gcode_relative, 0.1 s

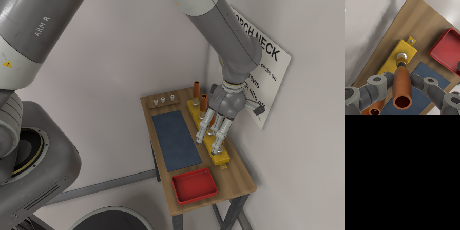R 575 -211 1036, 0 0 -100, -100 -5 0, 21, tips 0 -24 175, 30 95 176, 0 20 177, -30 95 176. Base. Camera 126 -442 1611, 47 50 -73, 71 -71 -3

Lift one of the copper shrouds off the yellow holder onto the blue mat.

G91 G1 X-1.0 Y1.3 Z13.4 A0.0 B0.0 C0.0 S6.2
